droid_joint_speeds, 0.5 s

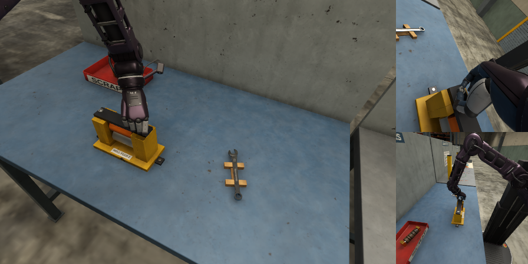R joints -3 122 -86 102 -33 52 -15, 7 -500 121, 0 -1 -100, -72 69 0, 3, tips 14 27 90, 15 48 91, 6 36 59, -8 34 52, -18 33 47. Torso joints 740. Base. Camera -327 -205 573, 34 -60 -72, -84 -54 5

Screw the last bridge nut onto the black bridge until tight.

[0.43, -0.12, -0.78, -0.40, 1.44, 0.39, 0.49, 1.00, 0.000, 0.000, 0.000, 0.000, 0.000, 0.000, 0.000, 0.000, -0.008, -0.002, 0.000, -0.006, -0.001, 0.000, -0.005, 0.000, 0.000, 0.000, 0.000]
